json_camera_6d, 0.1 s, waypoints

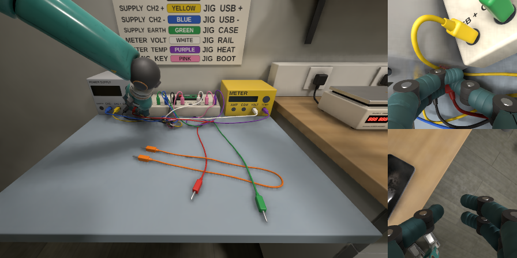R 523 2 62, 34 81 49, 56 24 -79, 19, tips 0 -19 146, 12 18 147, -12 17 147. L -210 -74 565, -41 23 88, 66 75 11, 0, tips 0 5 143, 12 4 141, -12 -13 148. Base. Head 24 31. Camera 264, 0 -86 -51
{"right": {"position": [0.523, 0.002, 0.062], "rotation": [0.755, -0.542, 0.369, 0.560, 0.240, -0.793], "gripper": 0.019, "thumb": [0.000, -0.019, 0.146], "index": [0.012, 0.018, 0.147], "middle": [-0.012, 0.017, 0.147]}, "left": {"position": [-0.210, -0.074, 0.565], "rotation": [0.635, -0.623, 0.457, 0.657, 0.747, 0.107], "gripper": 0.000, "thumb": [0.000, 0.005, 0.143], "index": [0.012, 0.004, 0.141], "middle": [-0.012, -0.013, 0.148]}, "base": [0.000, 0.000, 0.000], "head": [0.418, 0.542]}

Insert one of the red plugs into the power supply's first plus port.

{"right": {"position": [0.524, 0.002, 0.065], "rotation": [0.750, -0.548, 0.370, 0.563, 0.236, -0.792], "gripper": 0.019, "thumb": [0.000, -0.017, 0.145], "index": [0.012, 0.017, 0.146], "middle": [-0.012, 0.017, 0.147]}, "left": {"position": [-0.210, -0.079, 0.573], "rotation": [0.639, -0.626, 0.447, 0.657, 0.747, 0.108], "gripper": 0.000, "thumb": [0.000, -0.022, 0.125], "index": [0.012, 0.017, 0.134], "middle": [-0.012, 0.018, 0.132]}, "base": [0.000, 0.000, -0.001], "head": [0.415, 0.544]}
